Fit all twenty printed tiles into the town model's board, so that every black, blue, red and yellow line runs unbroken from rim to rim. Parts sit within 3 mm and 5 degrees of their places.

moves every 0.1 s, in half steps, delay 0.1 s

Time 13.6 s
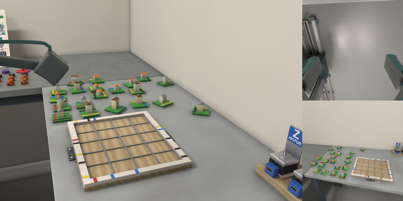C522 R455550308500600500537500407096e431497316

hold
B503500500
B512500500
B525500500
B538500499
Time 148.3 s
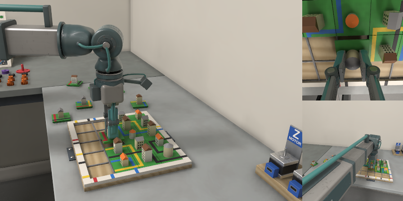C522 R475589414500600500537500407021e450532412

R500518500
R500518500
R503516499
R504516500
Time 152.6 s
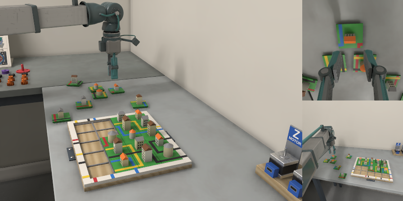C522 R463583516500600500537500407036e443527501

hold
hold
hold
R508516502
R513532505
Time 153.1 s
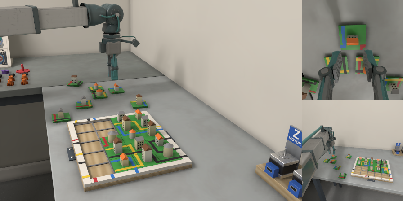C522 R463584517500600500537500407036e443528502

R517550507
R517558507
R512554504
R505542503
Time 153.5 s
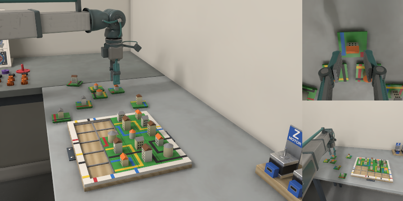C522 R465590518500600500537500407036e445533503

R504526502
R500516500
R500508500
hold
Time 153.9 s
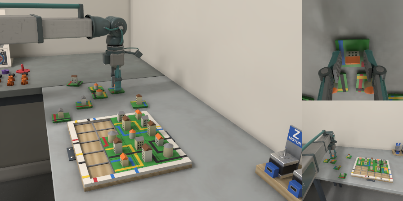C522 R466595518500600500537500407036e445537503

hold
R500500500500502500464
hold
hold
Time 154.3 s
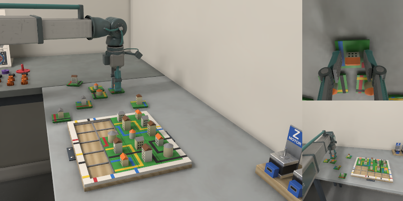C522 R466596518500600500537500407034e445538503

hold
hold
hold
hold
